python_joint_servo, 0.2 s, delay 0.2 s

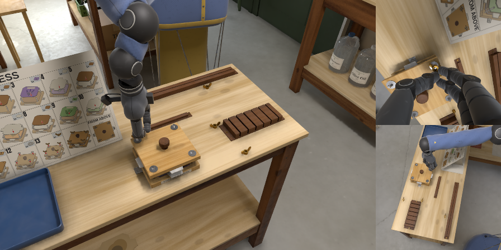R joints 119 26 -135 74 -71 40 -38, 900 -309 963, -14 5 -99, -97 17 15, 0, tips 0 -8 176, 15 8 178, -15 5 177. Torso joints 604. Base. Camera 1571 -300 1626, -70 14 -70, 20 98 0
arm.servo_j([2.068, 0.455, -2.365, 1.287, -1.238, 0.704, -0.671])
arm.gripper.move(0.000)
arm.move_thumb(0.000, -0.008, 0.176)
arm.move_index(0.015, 0.008, 0.178)
arm.move_middle(-0.015, 0.005, 0.177)
torso.move(0.604)
base.move(0.000, 0.000, 0.000)

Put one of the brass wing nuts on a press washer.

arm.servo_j([2.061, 0.535, -2.309, 1.336, -1.179, 0.664, -0.648])
arm.move_thumb(0.000, -0.004, 0.175)
arm.move_index(0.015, 0.003, 0.176)
arm.move_middle(-0.015, 0.004, 0.177)
torso.move(0.603)
